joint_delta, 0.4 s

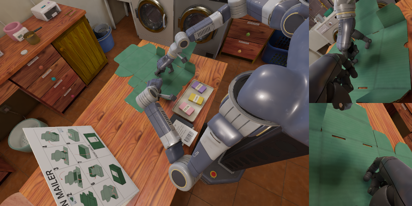R joints 24 73 -109 72 84 -31 -10, 530 -7 819, 0 -1 -100, 52 86 -1, 30, tips 16 15 107, 16 77 107, 6 44 74, -10 40 66, -22 39 60. L joints 74 37 -86 101 70 -63 -43, 446 138 875, 11 -18 -98, -51 84 -21, 30, tips 16 -16 107, 16 -79 108, 6 -43 74, -10 -40 66, -21 -39 60. Torso joints 601. Base. Camera 121 453 1550, 39 -31 -87, -75 -65 -10

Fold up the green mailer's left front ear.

R497491499489505503487502t499500499i499505502m500500501r500500500l501500499 L425508510526451517597499t501500500i500500500m500500499r500500499l500500500 B500500500
